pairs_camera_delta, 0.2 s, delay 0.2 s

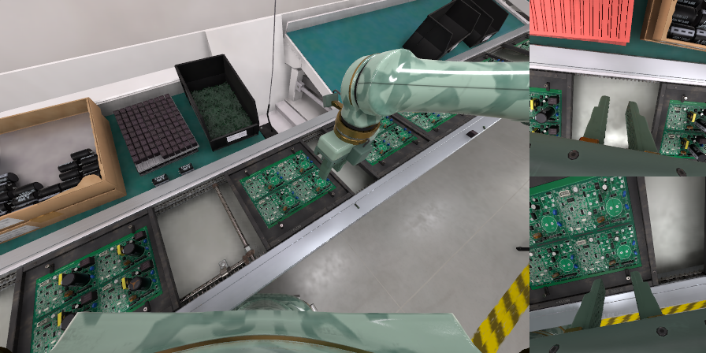R 158 -16 424, 0 54 84, 86 -43 28, 34. L -626 187 226, -5 41 91, 91 -35 21, 22. Base. Head 0 57. Camera 494, 0 -54 -84

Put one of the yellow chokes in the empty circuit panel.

R: position x=+0 y=+0 z=+0 rotation rx=+0.0 ry=+0.1 rz=+0.0 | L: position x=-99 y=-26 z=+18 rotation rx=+0.7 ry=-4.4 rz=-6.2 | base forward=+0 left=+0 turn_left=+0.0
